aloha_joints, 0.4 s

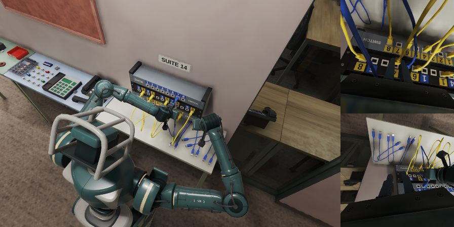R joints 141 70 -106 114 109 -88 23, 414 -290 1109, 40 17 -90, -39 92 0, 26. L joints 117 -3 -112 89 68 -70 100, 541 -86 979, 74 -1 -68, 1 100 0, 14. Torso joints 309. Base. Camera -128 -345 1929, 54 23 -81, 44 -90 4
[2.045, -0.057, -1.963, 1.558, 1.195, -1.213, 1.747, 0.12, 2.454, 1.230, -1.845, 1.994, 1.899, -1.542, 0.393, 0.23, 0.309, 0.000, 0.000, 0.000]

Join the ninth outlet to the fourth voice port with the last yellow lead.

[2.040, -0.062, -1.965, 1.531, 1.192, -1.212, 1.736, 0.00, 2.454, 1.229, -1.845, 1.994, 1.899, -1.542, 0.394, 0.23, 0.309, 0.000, 0.000, 0.000]
